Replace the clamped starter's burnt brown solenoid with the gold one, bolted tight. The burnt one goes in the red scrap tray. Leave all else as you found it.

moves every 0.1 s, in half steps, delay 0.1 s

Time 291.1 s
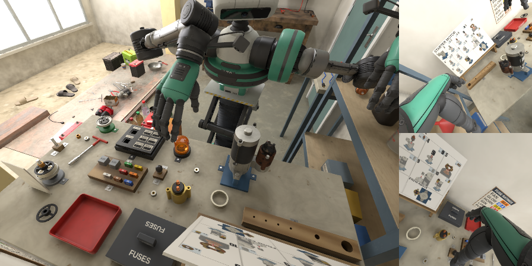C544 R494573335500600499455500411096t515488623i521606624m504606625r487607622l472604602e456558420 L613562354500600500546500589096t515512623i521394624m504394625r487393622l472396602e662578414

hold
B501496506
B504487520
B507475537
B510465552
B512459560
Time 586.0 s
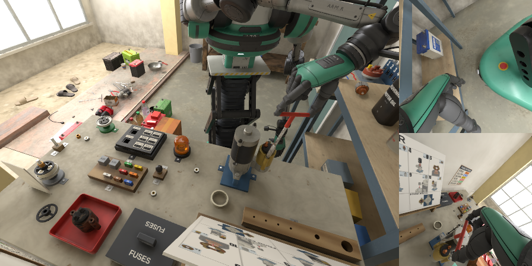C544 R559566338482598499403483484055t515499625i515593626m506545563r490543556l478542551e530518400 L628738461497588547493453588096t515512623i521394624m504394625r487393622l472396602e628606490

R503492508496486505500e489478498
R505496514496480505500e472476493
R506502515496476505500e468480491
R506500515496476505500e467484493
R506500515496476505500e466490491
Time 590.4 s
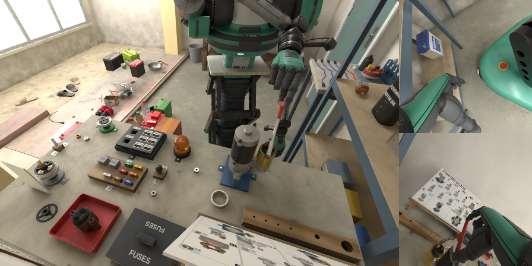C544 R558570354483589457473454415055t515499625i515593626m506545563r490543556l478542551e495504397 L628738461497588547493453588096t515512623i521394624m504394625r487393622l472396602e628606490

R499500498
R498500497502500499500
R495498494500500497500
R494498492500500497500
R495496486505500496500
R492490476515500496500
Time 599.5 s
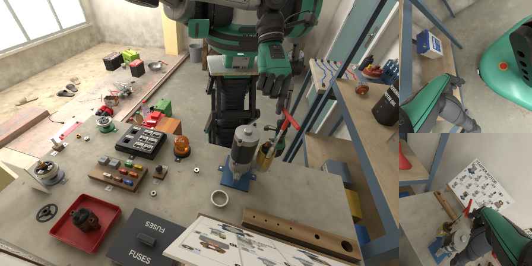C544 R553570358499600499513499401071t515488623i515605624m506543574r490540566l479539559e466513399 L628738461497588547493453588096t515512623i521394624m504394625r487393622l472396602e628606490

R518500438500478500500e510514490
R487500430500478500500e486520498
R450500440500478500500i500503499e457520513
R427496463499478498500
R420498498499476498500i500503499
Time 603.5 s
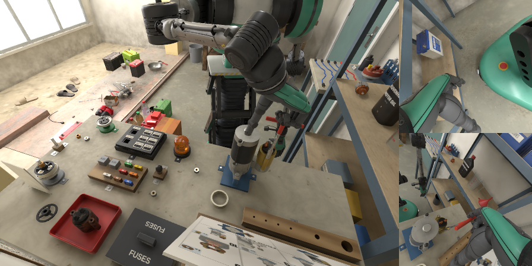C544 R544571327500600500596500527071t515488623i516605624m506543574r490540566l479539559e481533389 L628738461497588547493453588096t515512623i521394624m504394625r487393622l472396602e628605489

R436502481498478501500i499496501
R438500512498478501500i500495501
R461500537498478501500i500495501
R486500551500480500500i501494502
R498500537501486502500i502494502
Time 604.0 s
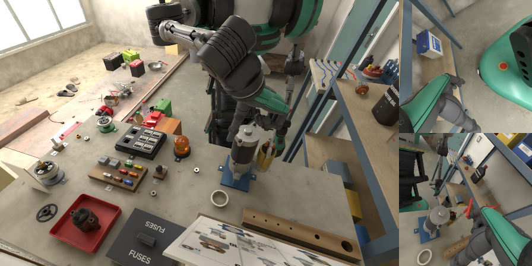C544 R533571331500600499589500546069t515488623i512602624m506543574r490540566l479539559e477534390 L628738461497588547493453588096t515512623i521394624m504394625r487393622l472396602e628605489

R496498515i504493502
R488486497i505494502
R483474490i506496502
R509466498
R540466510i501505499e522478496
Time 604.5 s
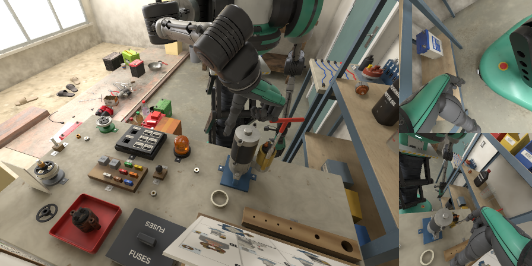C544 R531567331500600500588501548066t515488623i517594627m506543574r490540566l479539559e478532390 L628738461497588547493453588096t515512623i521394624m504394625r487393622l472396602e628605489

R539480508i498510498
Ri498510497
R503498500i498507498
hold
hold
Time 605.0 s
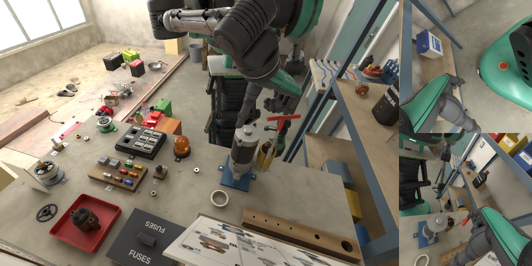C544 R536564332499600500587501548072t515488623i515606624m506543574r490540566l479539559e480530390 L628738461497588547493453588096t515512623i521394624m504394625r487393622l472396602e628606490

hold
R532500509
R562500516
R576502520
R570502520
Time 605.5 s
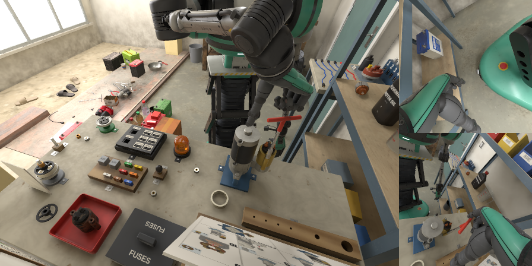C544 R547564335499600500587501548072t515488623i515606624m506543574r490540566l479539559e484530389 L628738461497588547493453588096t515512623i521394624m504394625r487393622l472396602e628606490

R542502513
R514500505500500497500
hold
hold
hold
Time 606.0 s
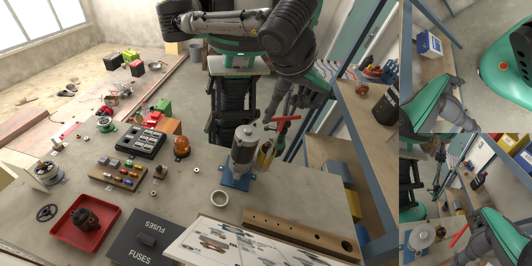C544 R552565337500600500587500548072t515488623i515606624m506543574r490540566l479539559e487531388 L628738461497588547493453588096t515512623i521394624m504394625r487393622l472396602e628606490

hold
hold
hold
R504496502500516500500t500507502i500498501e480492503
R507494502500530500500t500512502i500493502
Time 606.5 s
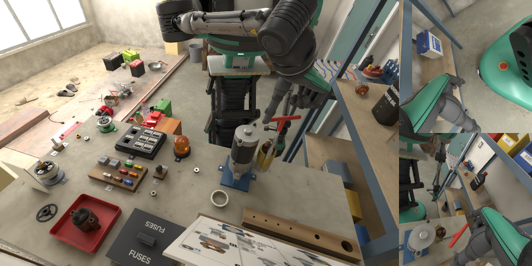C544 R553564337500600500590500545070t515489623i515605624m506543574r490540566l479539559e485530389 L628738461497588547493453588096t515512623i521394624m504394625r487393622l472396602e628606490

R502494503500536500500t500515501i500489502
R501496502499536498500t500511500i500488501
R500498500499536498500t500509499i500489500
R499500498500536500500t500504500i500490500
R500500500502536499500t500502500i500496500e467486513
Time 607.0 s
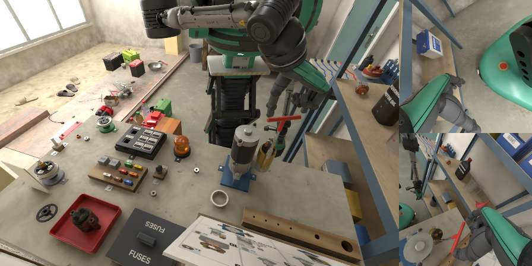C544 R553564337499600499599501512044t515507624i515588626m506543574r490540566l479539559e474530391 L628738461497588547493453588096t515512623i521394624m504394625r487393622l472396602e628606490

R500498500500536497500t500513499i500492500m500500499r500500499l500500499
R498498501499536498500t500502500i500499500m500500501r500500501l500500501
R498498501500536500500t500501500i500498500m500500501l500500501
R500498500500534500500t500497500r500500501
R500498500500534500500i500499500
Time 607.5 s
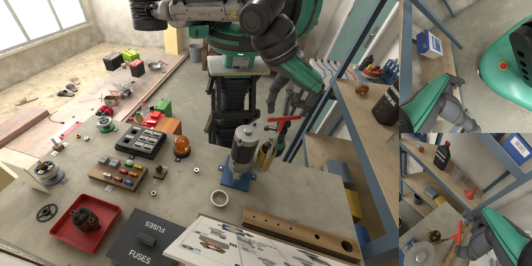C544 R553564337500600499598500479037t515511624i515583626m506543575r490540566l479539560e467526394 L628738461497588547493453588096t515512623i521394624m504394625r487393622l472396602e628606490

R500500500500536500500m500500499l500500499
R501498502500536497500
R501500502500536497500
R500498500500536500500e493474510
R500498500500536500500
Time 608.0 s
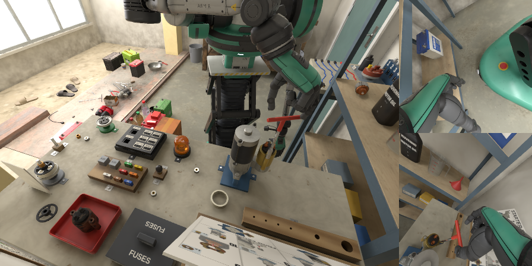C544 R553564337500600500585500447037t515511624i515583626m506543574r490540566l479539559e463521397 L628738461497588547493453588096t515512623i521394624m504394625r487393622l472396602e628606490

R501498502500536500500
R501500502500536500500
R500500500500536500500
R500500500500536500500e509472506
R501498502502536499500
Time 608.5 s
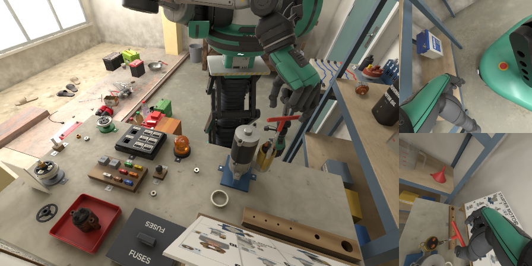C544 R553564337500600499563500422037t515511624i515583626m506543574r490540566l479539559e464515399 L628738461497588547493453588096t515512623i521394624m504394625r487393622l472396602e628606490

R501498502502536499500
R501500502500536500500
R502500499500536500500
R500500500500536500500
R500500500500536500500e523478500
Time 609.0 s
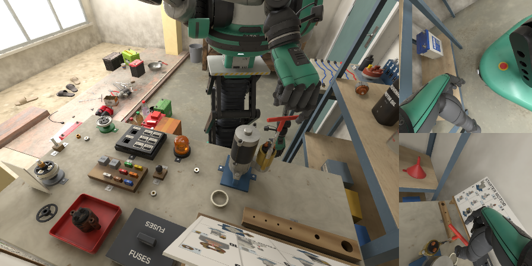C544 R553564337500600499533499406037t515511624i515583626m506543574r490540566l479539559e468510399 L628738461497588547493453588096t515512623i521394624m504394625r487393622l472396602e628606490

R501500502500536500500
R501498502500536500500
R501500502500536500500
R500500500500536500500
R500500500502534499500
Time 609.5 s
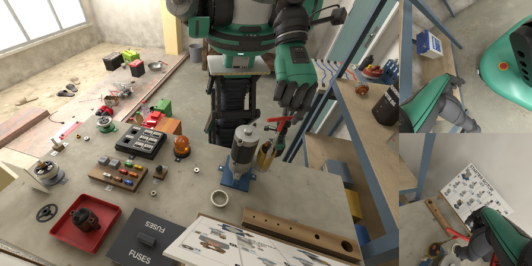C544 R553564337500600499500499400037t515511624i515583626m506543574r490540566l479539559e475506398 L628738461497588547493453588096t515512623i521394624m504394625r487393622l472396602e628605489

R502500499502534499500e534486499
R500500500501536502500
R500500500501536502500
R501498502500536500500
R500500500500536500500
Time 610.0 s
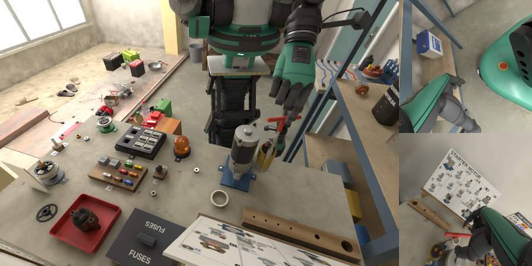C544 R553564337500600499467499406037t515511624i515583626m506543574r490540566l479539559e484504397 L628738461497588547493453588096t515512623i521394624m504394625r487393622l472396602e628606490

R500500500500536500500
R500502500500536500500
R500500500500536500500
R500500500502536499500e536500498
R501502502502532499500
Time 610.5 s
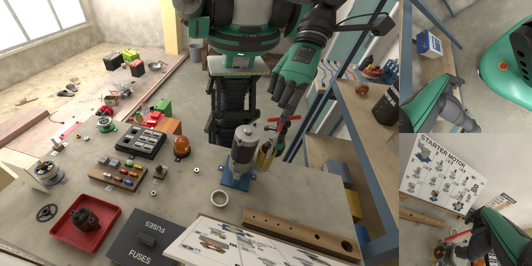C544 R553564337500600499437500422037t515511624i515583626m506543574r490540566l479539559e493504396 L628738461497588547493453588096t515512623i521394624m504394625r487393622l472396602e628606490

R500510500500520500500
R500522500
R499526498
R500526500
R500514500
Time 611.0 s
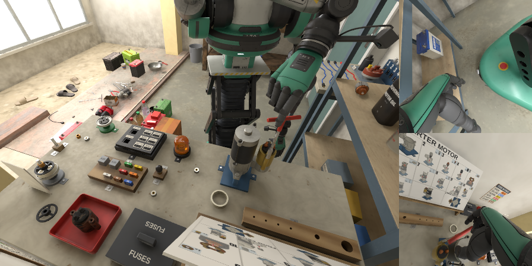C544 R553569337500600499430500428037t515511624i515583626m506543574r490540566l479539559e496507395 L628738461497588547493453588096t515512623i521394624m504394625r487393622l472396602e628606489

R500504500500500500500
hold
hold
R500500500500524500500
R500500500500546500500
R501500502500556500500e553516497
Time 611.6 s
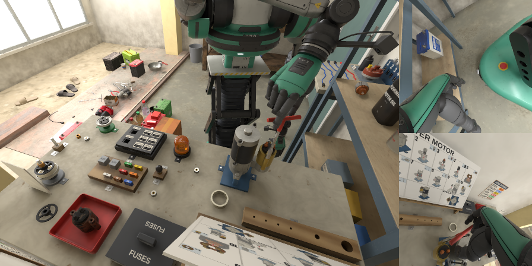C544 R553570337500600499419500441037t515511624i515583626m506543574r490540566l479539559e500509394 L628738461497588547493453588096t515512623i521394624m504394625r487393622l472396602e628606490

R500500500500556500500
R500500500502556499500e546532495
R498500501502556499500e542550489
R497502500500556500500
R497502500501552502500e554522509
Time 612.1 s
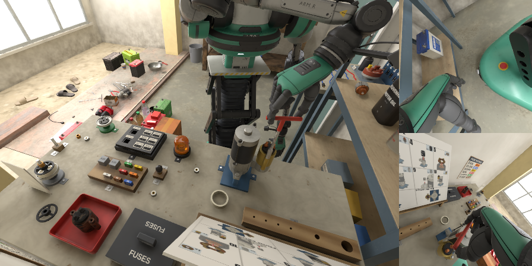C544 R553570337500600499401500489038t513510624i516583626m506543574r490540566l479539559e513518393 L628738461497588547493453588096t515512623i521394624m504394625r487393622l472396602e628606490

R500500500500532500500i499499499
R501498502500512500500t503505500i499497499r500500499
Rt504510500i500492499m500500498r500500497l500501498
Rt504514499i500488499m500500497l501500497
R498500501500498500500t503508500i499492500m500500497r500500497l501501497
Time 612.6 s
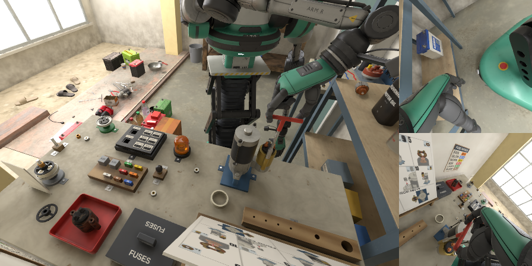C544 R553570337500600500400500503032t512515624i517579625m506543572r490540564l479539558e518519394 L628738461497588547493453588096t515512623i521394624m504394625r487393622l472396602e628606490

R501498502500486500500t504503500i499497500m500500497r500500497l501501498
R501496502500472500500t504499500i499500500m500500497r500500497l500500498e468496491
R500490500498468501500i499501500m500500497r500501498l500500498e462502489
R497482500498474501500t502498500i499501500m500500499l500500499e468502491
R500474500500484500500t501498501i499502500m500500501r500501501l500500501e484492499
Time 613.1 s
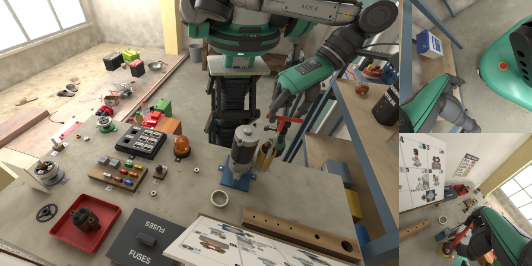C544 R553568337499600499402499481030t515516624i516578625m506544568r490541561l479540554e510518392 L628738461497588547493453588096t515512623i521394624m504394625r487393622l472396602e628606489

R501470502t500498501m500500502l500500502e498486504
R501478502t500496500i500503500m500500506r500499505l500499504
R500492500500496500500t500497500i500503500l500499504
R500498500500494500500
hold
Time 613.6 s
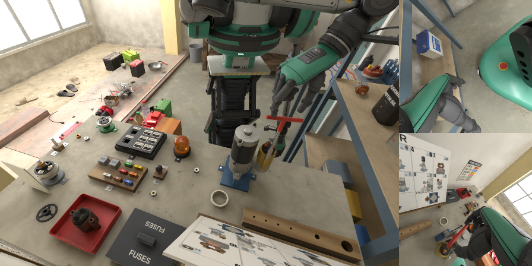C544 R553564337500600500403499476036t515511624i515582625m506543574r490540566l479539559e509516393 L628738461497588547493453588096t515512623i521394624m504394625r487393622l472396602e628606490

hold
hold
hold
hold
hold
hold
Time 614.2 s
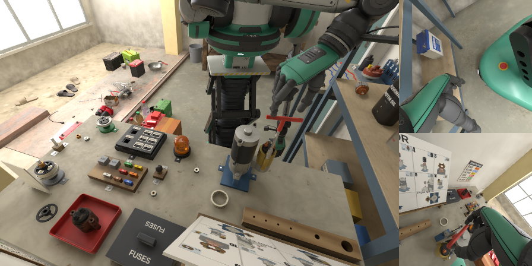C544 R553564337500600500403499476037t515511624i515582625m506543574r490540566l479539559e509516393 L628738461497588547493453588096t515512623i521394624m504394625r487393622l472396602e628606490

hold
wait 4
R498500501500484500500e484486502
R497500500500470500500e472476503
R497498500500464500500
R498498501500464500500
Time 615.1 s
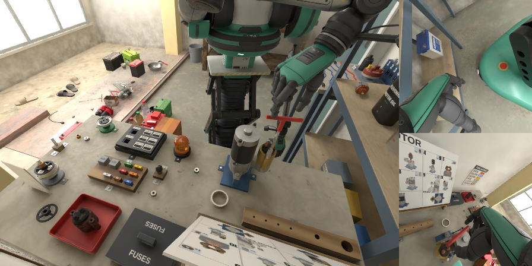C544 R553564337499600500409499459037t515511624i515582625m506544574r490540566l479539559e505512393 L628738461497588547493453588096t515512623i521394624m504394625r487393622l472396602e628606490

R500498500500464500500e470482503
R499498498500464500500
R500498500500464500500
R501498502500464500500
R500500500500464500500
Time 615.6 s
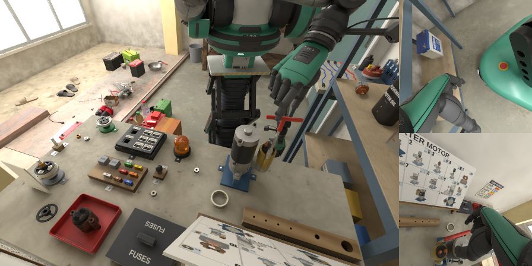C544 R553564337499600500427499431037t515511624i515582625m506544574r490540566l479539559e496509394 L628738461497588547493453588096t515512623i521394624m504394625r487393622l472396602e628606490

R500500500499464498500
R500498500499464498500
R500498500500464500500
R500498500500464500500
R500500500500464500500
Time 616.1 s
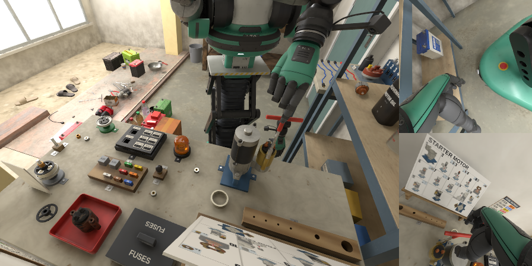C544 R553564337500600500455500411037t515511624i515582625m506544574r490540566l479539559e486509395 L628738461497588547493453588096t515512623i521394624m504394625r487393622l472396602e628606490

R498500501500464500500
R497498500500466500500
R499498498500466500500
R500500500500464500500
R500500500499464498500
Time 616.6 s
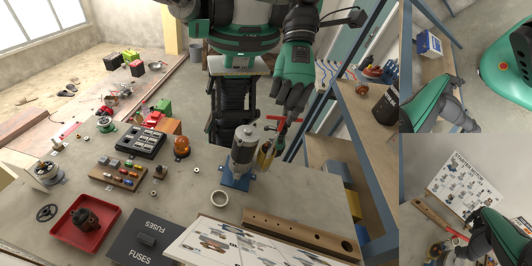C544 R553564337499600500486500401037t515511624i515582625m506544574r490540566l479539559e477511395 L628738461497588547493453588096t515512623i521394624m504394625r487393622l472396602e628606490

R500500500499464498500
R498498501500464500500
R498498501500464500500
R500500500500464500500e475508507
R499500498500464500500
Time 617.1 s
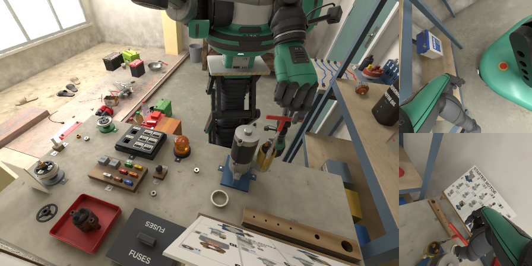C544 R553564337500600500520500402037t515511624i515582625m506544574r490540566l479539559e469514397 L628738461497588547493453588096t515512623i521394624m504394625r487393622l472396602e628606490

R499498498499466498500
R500498500499466498500
R500500500500464500500
R500500500500464500500
R497500500500464500500
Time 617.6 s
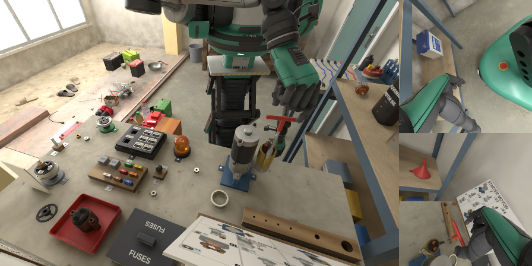C544 R553564337500600500551500414037t515511624i515582625m506544574r490540566l479539559e464518397 L628738461497588547493453588096t515512623i521394624m504394625r487393622l472396602e628606490

R499500498500464500500
R499500498500464500500e493510500
R500500500498466501500
R500498500497466500500
R500500500500464500500
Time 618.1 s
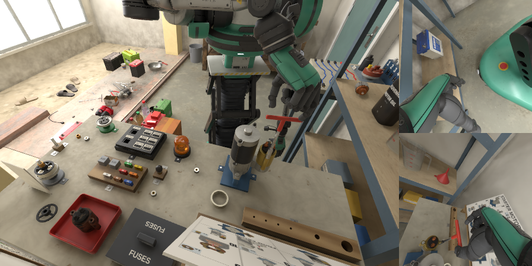C544 R553564337500600500577500436037t515511624i515582625m506544574r490540566l479539559e463522397 L628738461497588547493453588096t515512623i521394624m504394625r487393622l472396602e628606489

R499500498500464500500
R500502500500464500500
R500500500500464500500
R498500501500464500500
R500500500500464500500
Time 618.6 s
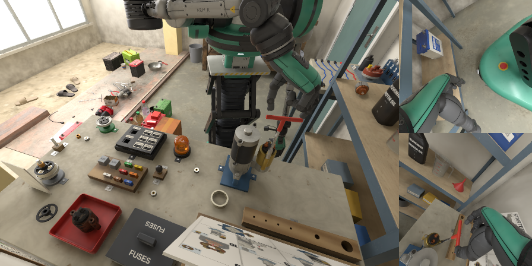C544 R553564337500600500594500465037t515511624i515582625m506544574r490540566l479539559e465528395 L628738461497588547493453588096t515512623i521394624m504394625r487393622l472396602e628606490

R500500500498464501500
R500500500498464501500
R500500500500464500500e523502487
R500502500501464502500
R500500500500464500500
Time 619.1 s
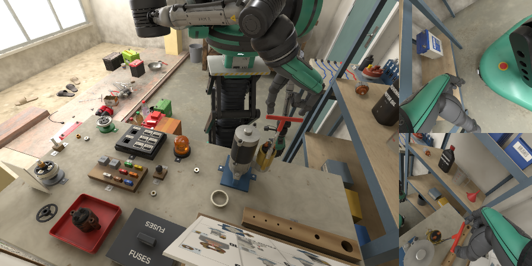C544 R553564337500600500600500499037t515511624i515582625m506544574r490540566l479539559e471530392 L628738461497588547493453588096t515512623i521394624m504394625r487393622l472396602e628606490

R500500500500464500500
R500500500500466500500
R500500500498466501500
R500500500500464503500
R500500500501464502500
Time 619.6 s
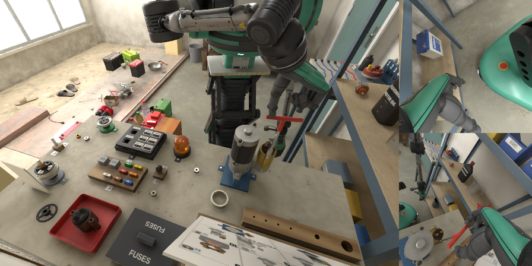C544 R553564337500600500595500532037t515511624i515582625m506544574r490540566l479539559e480532389 L628738461497588547493453588096t515512623i521394624m504394625r487393622l472396602e628606490

R501502502500466500500
R501510502500480500500
R500520500
R497526500
R497526500498500501500
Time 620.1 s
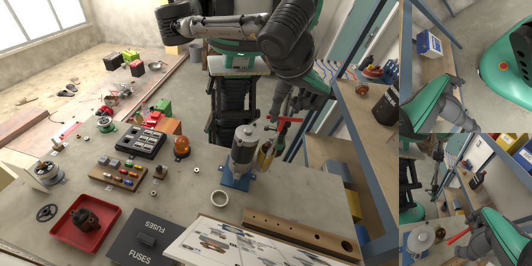C544 R553567337500600500589500546037t515511624i515582625m506544574r490540566l479539559e485534388 L628738461497588547493453588096t515512623i521394624m504394625r487393622l472396602e628606490

R500516500
R502506499500500500500
hold
hold
R498498501500526500500e465496507
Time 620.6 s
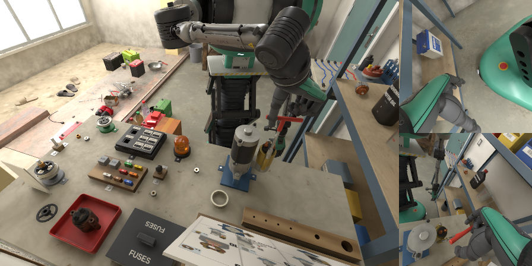C544 R553570337500600500589500546037t515511624i515582625m506544574r490540566l479539559e485535388 L628738461497588547493453588096t515512623i521394624m504394625r487393622l472396602e628606490

R498498501500554500500 Le500500500
R498496501500566500500e428490517
R498500501500566497500
R500494500500564497500
R500498500500564497500
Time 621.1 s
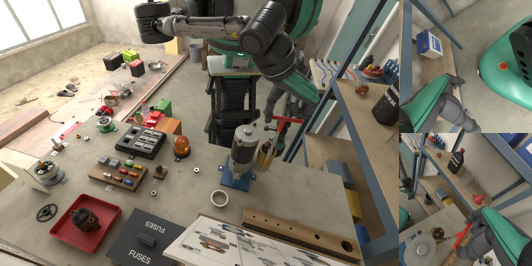C544 R553570337500600500600500493037t512511624i516583625m506544574r490540566l479539559e469533393 L628738461497588547493453588096t515512623i521394624m504394625r487393622l472396602e628606490

R502496499499566498500e461472522
R500496500500568500500t505501500i498499500
R500496500502568499500
R500496500500566497500t507502500i497499499e490462513
R502496499500566497500t508502500i496499499
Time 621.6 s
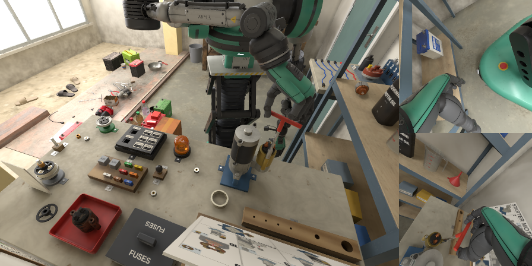C544 R553570337500600500578500438038t510510624i517582626m506544574r490540566l479539559e462525397 L628738461497588547493453588096t515512623i521394624m504394625r487393622l472396602e628606490

R500496500502568499500t509502500
R500496500502570499500t510503501i496500500
R500496500500568500500t511503501i496500500
R500496500500552500500e528472497
R499496498500536500500t512503500i495499499
